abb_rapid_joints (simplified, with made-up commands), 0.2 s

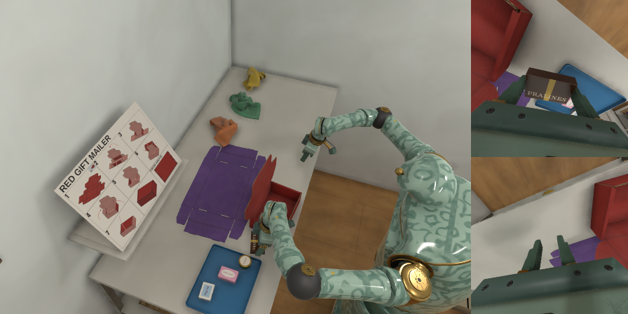R joints 99 50 -78 105 113 -111 90, 567 -248 142, 25 0 -97, 0 100 0, 30. L joints 122 36 -118 99 113 -83 111, 577 205 92, 20 10 -97, -41 91 1, 84. Torso joints 216. Base. Camera 347 818 1296, 32 -59 -74, -88 -47 0
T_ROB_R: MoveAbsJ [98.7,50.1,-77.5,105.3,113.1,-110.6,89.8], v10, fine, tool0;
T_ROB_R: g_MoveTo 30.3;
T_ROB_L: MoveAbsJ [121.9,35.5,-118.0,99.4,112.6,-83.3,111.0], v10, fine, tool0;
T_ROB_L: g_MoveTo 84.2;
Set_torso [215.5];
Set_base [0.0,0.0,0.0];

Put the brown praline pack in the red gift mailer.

T_ROB_R: MoveAbsJ [98.7,50.1,-77.5,105.3,113.1,-110.5,89.7], v10, fine, tool0;
T_ROB_L: MoveAbsJ [120.9,28.9,-115.4,97.9,114.1,-83.5,108.7], v300, fine, tool0;
T_ROB_L: g_MoveTo 74.3;
Set_base [-0.1,0.2,0.0];
